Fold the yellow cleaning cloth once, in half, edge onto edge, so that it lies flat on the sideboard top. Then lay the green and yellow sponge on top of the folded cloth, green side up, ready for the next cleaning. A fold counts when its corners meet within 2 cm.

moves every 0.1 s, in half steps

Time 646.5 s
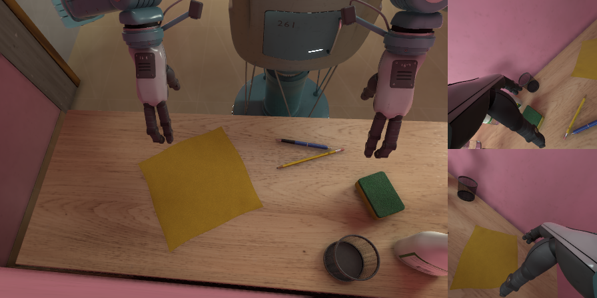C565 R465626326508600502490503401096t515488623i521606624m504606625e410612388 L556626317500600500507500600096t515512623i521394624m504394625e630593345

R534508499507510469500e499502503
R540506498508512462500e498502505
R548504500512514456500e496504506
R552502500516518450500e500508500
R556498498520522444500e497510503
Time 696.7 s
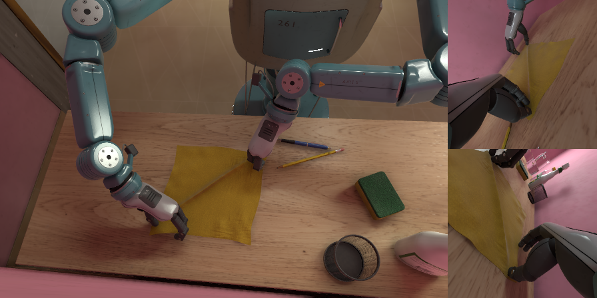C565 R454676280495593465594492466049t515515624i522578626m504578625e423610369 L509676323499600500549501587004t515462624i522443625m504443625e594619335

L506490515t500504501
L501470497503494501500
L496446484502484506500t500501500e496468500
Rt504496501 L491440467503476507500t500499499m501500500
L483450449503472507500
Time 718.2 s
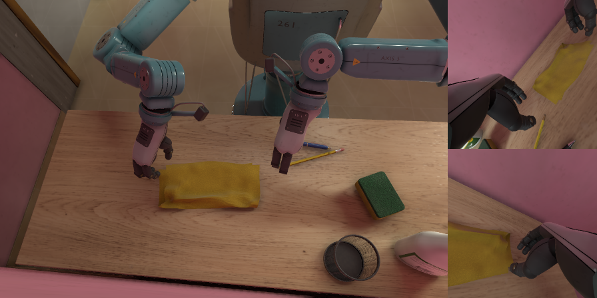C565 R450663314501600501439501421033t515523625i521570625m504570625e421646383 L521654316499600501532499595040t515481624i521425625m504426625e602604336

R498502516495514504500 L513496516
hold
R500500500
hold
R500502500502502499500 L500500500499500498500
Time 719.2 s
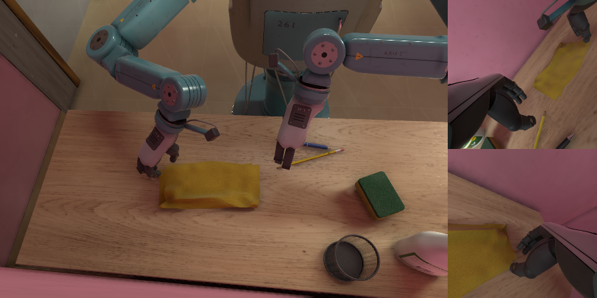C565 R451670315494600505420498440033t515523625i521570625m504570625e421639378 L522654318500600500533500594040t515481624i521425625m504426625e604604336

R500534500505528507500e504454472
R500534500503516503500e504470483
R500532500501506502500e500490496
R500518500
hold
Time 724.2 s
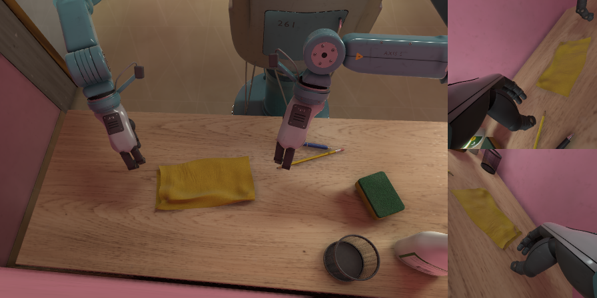C565 R436663322500600500527500404027t515526625i521568625m504568625e404617412 L522654318500600500533500594040t515481624i521425625m504426625e604604336

hold
L502500499t500501500i500499500m500498500
L522500491499512503500t500507500i500493500m500493500
L551502481497526503500t500512500i500488500m500487500
L571504472495534504500t500516500i500484500m500484500e605512517
L575502473495536504500t500515500i500485500m500485500e606510525
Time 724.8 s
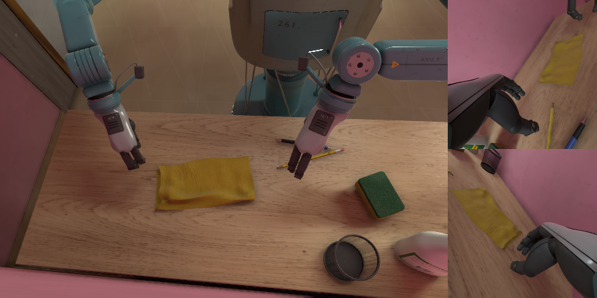C565 R436663322500600500527500404027t515526625i521568625m504568625e404617412 L532655313498600498550503587069t515495625i521411626m504411626e617606338

L575502473495536504500i500491500e603514533
L575504473498536505500e599518539
L576504470498538505500e587516542
L576504470497538503500
L575504471495538504500
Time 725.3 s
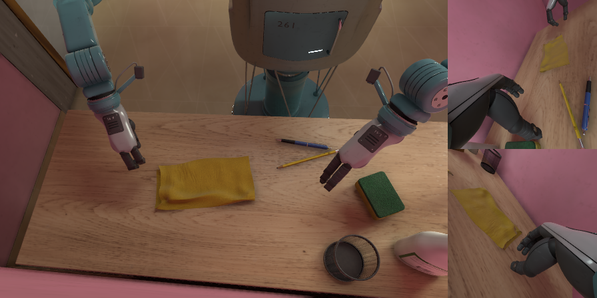C565 R436663321500600500527500404027t515526625i521568625m504568625e404617412 L552655306492600496575508565083t515502624i521405626m504404626e641609347

L575504473495538504500
L576504470495538504500
L576504470494538502500
L573504472495536504500
L566504477495534504500
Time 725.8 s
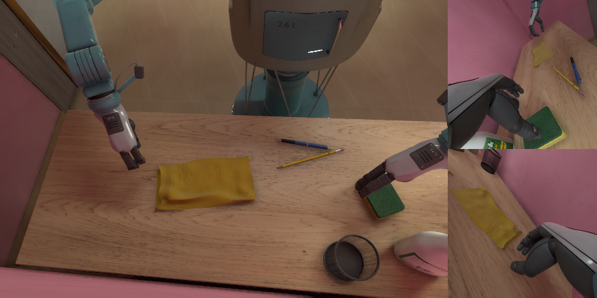C565 R436663322500600500527500404027t515526625i521568625m504568625e404617412 L571656299487599496592514538083t515502624i521405626m504404626e652615356

L543502484497524503500
L517500493
L502500499
hold
hold
hold
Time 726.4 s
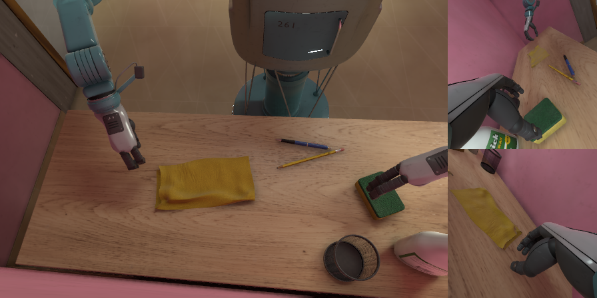C565 R436663322500600500527500404027t515526625i521568625m504568625e404617412 L575657297485599496594515530083t515502624i521405626m504404626e653617357

L500522500499498498500
L501546502e502510504
L501562502500498500500e502516504
L498560501500498500500
L498558501
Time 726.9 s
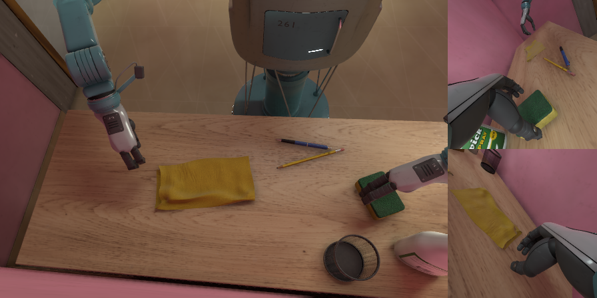C565 R436663322500600500527500404027t515526625i521568625m504568625e404617412 L574669298486599495594515532083t515502624i521405626m504404626e653620357

L500548500
L501528502
L501510502
hold
L500500500
hold
Lt500495500i500505500m500505500
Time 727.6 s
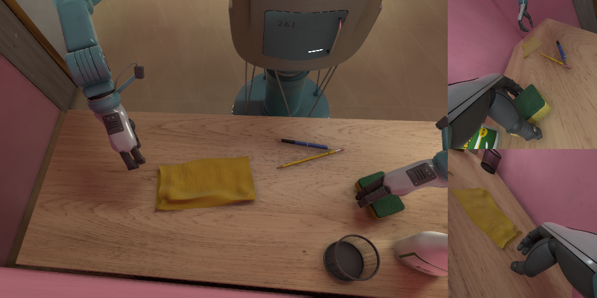C565 R436663322500600500527500404027t515526625i521568625m504568625e404617412 L575674298486599495594514532082t515502624i521405626m504404626e652623358

Lt500489500i500510500m500511500
Lt500489500i500511500m500512500
Lt500490500i500510500m500510500
Lt500497500i500502500m500501500
Lt500493500i500503500m500502500
Lt500493500i500503500
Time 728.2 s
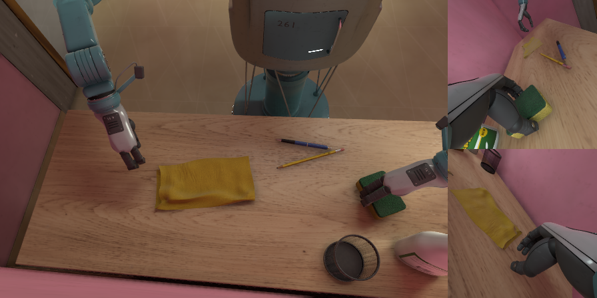C565 R436663322500600500527500404027t515526625i521568625m504568625e404617412 L575674298486599495594514532058t515490625i521417626m504416626e652623358

hold
L500484500t500494499i500504499m500503499
L496456500i500504499m500503499
L479430502t500494500i500505500m500504500
L455420506500502500500t500494500m500504500e483464479
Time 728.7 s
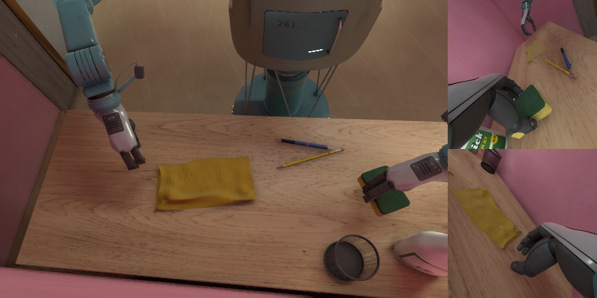C565 R436663322500600500527500404027t515526625i521568625m504568625e404617412 L572664298486599495594515532053t515487624i521420625m504418625e652620357

L426434509500506500500i500505500e466466466
L403462512500508500500m500504500e449476456
L391486515500508500500t500496500i500503500e437488453
L388496517500510500500i500502500m500502500e431492453
L387500515501510502500t500497500e425494456
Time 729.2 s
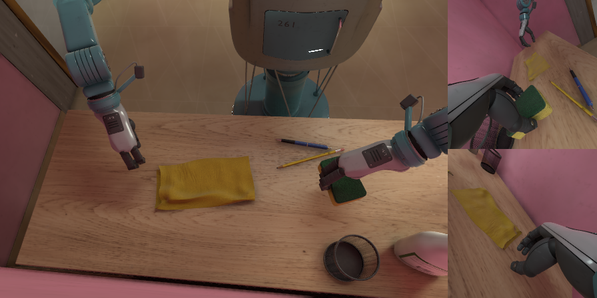C565 R436663322500600500527500404027t515526625i521568625m504568625e404617412 L546657302486599497596514524051t515487625i521421625m504420626e639615346

L387500515501508502500
L387500515500508500500t500497500i500501500
L386500517498510501500
L385500516498510501500t500497500e407496474
L387500515498508501500t500497500e403494480
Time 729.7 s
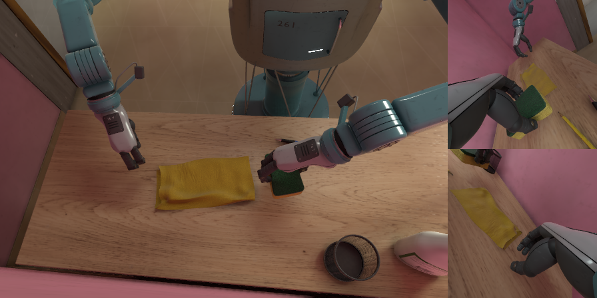C565 R436663321500600500527500404027t515526625i521568625m504568625e404617412 L516657306486599498598514517052t515488625i521420626m504420626e616614337

L387498515498508501500e399496486
L388500517501508502500e396502494
L387504515501508502500t500497500e392506502
L389510514498508501500e389512510
L406526513498508501500e402520515
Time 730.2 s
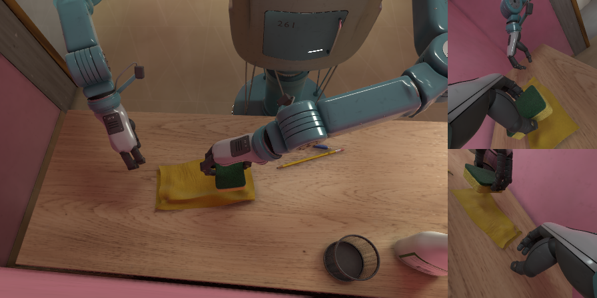C565 R436663322500600500527500404027t515526625i521568625m504568625e404617412 L487658310486599499599514509053t515488625i521420626m504420626e587615336

L437546509t501496500
L469548504t501495500i500502500
L489528500
Lt500495499
hold
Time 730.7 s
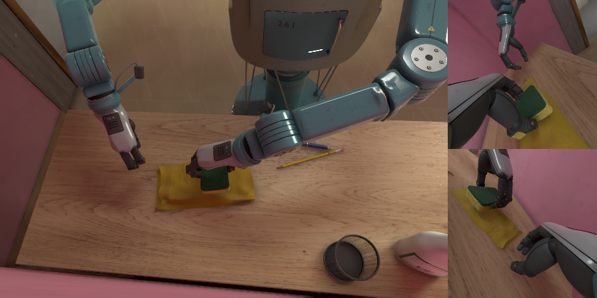C565 R436663322500600500527500404027t515526625i521568625m504568625e404617412 L481666311485599499599515508052t515487625i521420626m504420626e578620338

hold
Lt500497500
hold
hold
Lt500497500
L501500497
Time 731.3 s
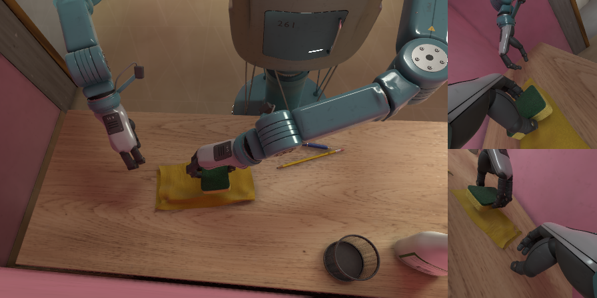C565 R436663322500600500527500404027t515526625i521568625m504568625e404617412 L481666311485599499599515508053t515488624i521420626m504420626e578620338

Li500501500
hold
hold
L501512502t500496500i500502500
L501526502
L501532502t500495500
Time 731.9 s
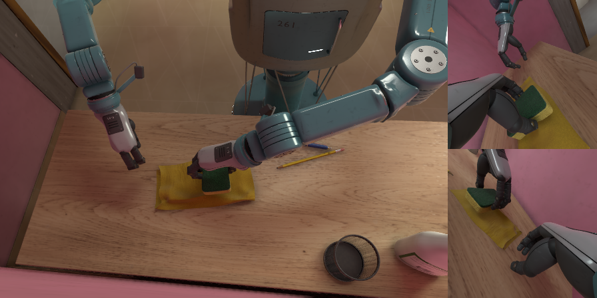C565 R436663322500600500527500404027t515526625i521568625m504568625e404617412 L481668310485599499599515508053t515488625i521420626m504420626e578621338

L499528498
L498520496
L497512497t500496500
L496506495t500497500
L495502493
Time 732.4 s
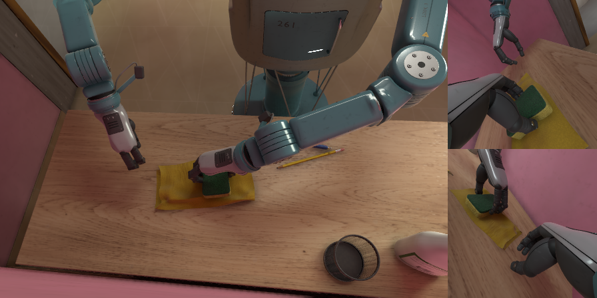C565 R436663322500600500527500404027t515526625i521568625m504568625e404617412 L481673310485599499599515508053t515488625i521420626m504420626e577624339

L494502492
L494500492
hold
hold
hold
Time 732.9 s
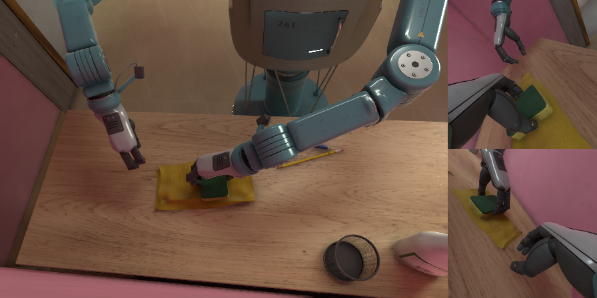C565 R436663322500600500527500404027t515526625i521568625m504568625e404617412 L480673308485599499599515508053t515488625i521420626m504420626e575625340

Lt500498500i500501500m500500499
L500502500t500504500i500495500m500494500
Lt500510500i500488500m500488500
Lt500511500i500488500m500488500
Li500491499
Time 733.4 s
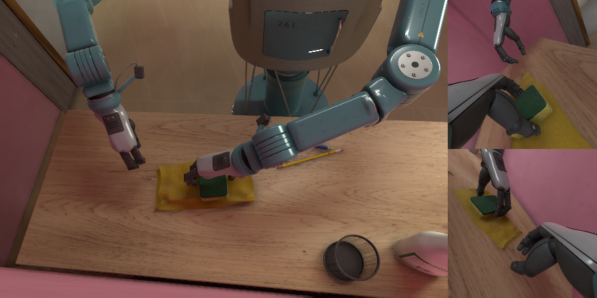C565 R436663322500600500527500404027t515526625i521568625m504568625e404617412 L480673308485599499599515508076t515498625i521408626m504408626e575625340

hold
Li500499500
hold
R498490501 L500486500
R497472503 L500464500
R492458508 L504438500e508460492
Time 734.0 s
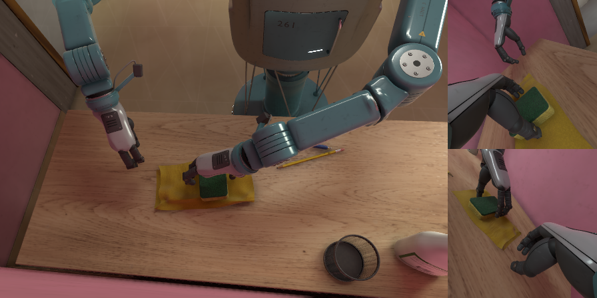C565 R435661322500600500527500404027t515526625i521568625m504568625e404617413 L480670308485599499599515508080t515501625i521406626m504406625e575623339

R487454516 L512420502e516448491
R479458522 L528418505499494498500
R476462525 L552430511501488497500
R474464526 L573448515501482497500
R474466526 L585464516503480497500
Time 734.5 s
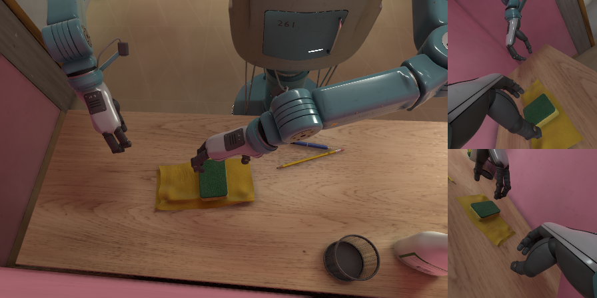C565 R430650327500600500527500404027t515526625i521568625m504568625e404613419 L490652310487599498598514516080t515501625i521406626m504406625e588610336

R480474519 L588470519503480497500e594454497
L589474521502482495500e591454505
R498498501 L582476520500484496500e580462510
L570480516501486497500e568472513
L548486510501490497500
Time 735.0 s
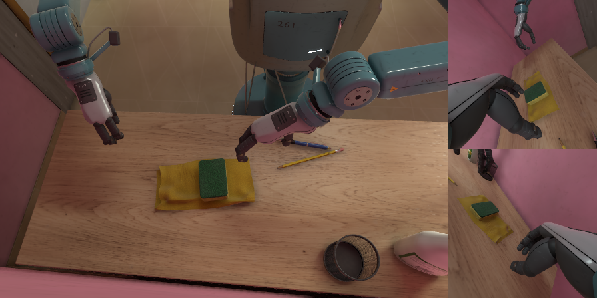C565 R428647330500600500527500404027t515526625i521568625m504568625e404612421 L511645315490599496594511531080t515501625i521406626m504406625e610600337

L524494505501494497500
hold
hold
hold
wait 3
L498500501
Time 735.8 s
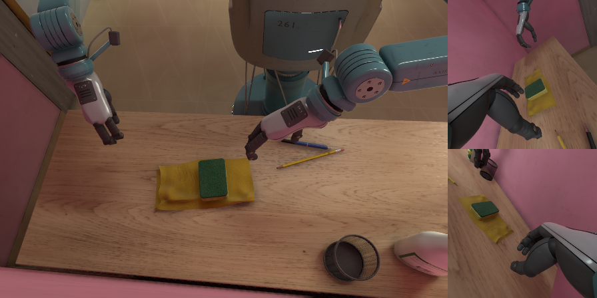C565 R428647330500600500527500404027t515526625i521568625m504568625e404612421 L514644316491600496594510534080t515501625i521406626m504406625e613598338

hold
hold
hold
hold
hold
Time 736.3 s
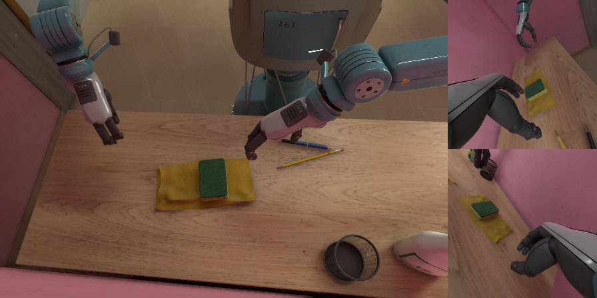C565 R428647330500600500527500404027t515526625i521568625m504568625e404612421 L514644316491600496594510534080t515501625i521406626m504406625e613598338

hold
hold
hold
hold
hold
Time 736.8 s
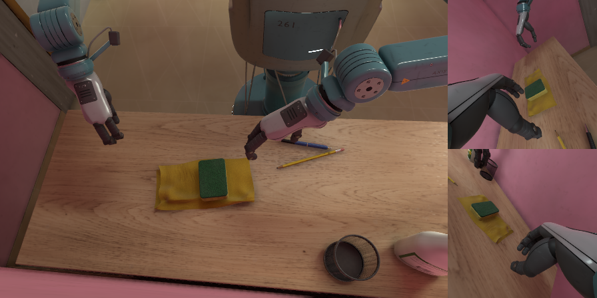C565 R428647330500600500527500404027t515526625i521568625m504568625e404612421 L514644316491600496594510534080t515501625i521406626m504406625e613598338

done
